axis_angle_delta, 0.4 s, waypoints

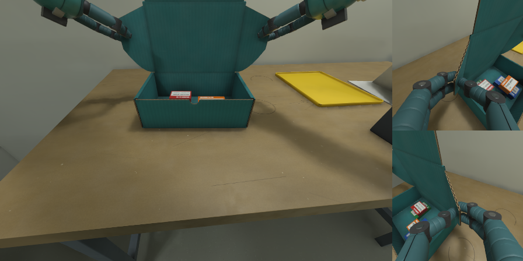R 610 -163 185, 65 55 -52, 65 -76 1, 0, tips 0 -8 145, 12 5 146, -12 9 147. L 608 172 184, 65 -54 -54, -64 -76 -1, 0, tips 0 7 144, 12 -6 146, -12 -10 146. Base. Head 0 40. Camera 193 0 234, 77 0 -64, 0 -100 0

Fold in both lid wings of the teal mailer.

right position: -1.5 2.5 -0.4; rotation: 0.11 -0.20 -0.97 12.6; thumb: 0.0 1.4 -0.7; index: 0.0 -1.0 -0.5; middle: 0.0 -1.3 -0.5
left position: -1.3 -2.5 -0.1; rotation: -0.14 -0.25 0.96 13.0; thumb: 0.0 -1.2 -0.7; index: 0.0 1.0 -0.5; middle: 0.0 1.2 -0.5
head: -0.1 0.0
